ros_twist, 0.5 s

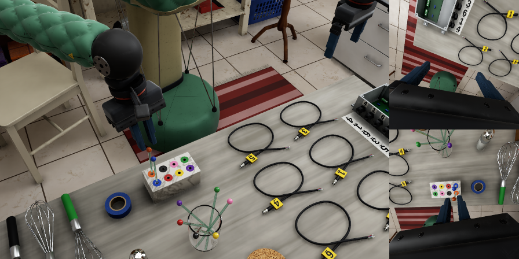R 781 -615 188, 19 4 -98, -2 -100 -4, 16. L 851 -19 215, 0 0 -100, 0 -100 0, 110. Camera 1211 -830 739, -52 42 -74, 63 78 0

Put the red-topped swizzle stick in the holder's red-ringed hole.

right_twist: {linear: {x: 0.185, y: -0.089, z: -0.009}, angular: {x: 0.68, y: -0.02, z: -0.15}}
right_gripper: {position: 0.024}
left_twist: {linear: {x: 0.002, y: -0.002, z: -0.002}, angular: {x: 0.00, y: 0.00, z: 0.00}}
left_gripper: {position: 0.110}
